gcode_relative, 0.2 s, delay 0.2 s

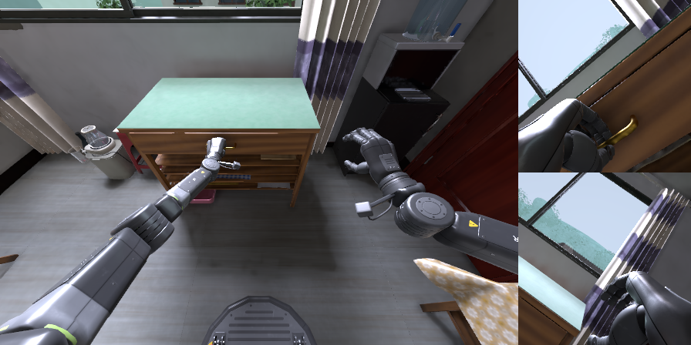R 532 -255 298, 80 16 -58, 57 11 81, 54, tips 15 13 124, 21 81 125, 4 81 125, -13 82 121, -27 84 110. L 812 173 64, 68 -1 -73, -73 1 -68, 6, tips 15 -37 122, 20 -58 125, 5 -58 124, -13 -58 121, -27 -58 110. Base. Head 0 39. Camera 167 -2 632, 65 0 -76, 0 -100 0

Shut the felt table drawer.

T1 G91 G1 X1.1 Y0.0 Z-0.6 A0.0 B0.0 C0.0 S53.7
T2 G91 G1 X0.9 Y0.1 Z-1.1 A0.0 B0.0 C0.0 S0.0
M100 (base) 0.4 0.0 0.0
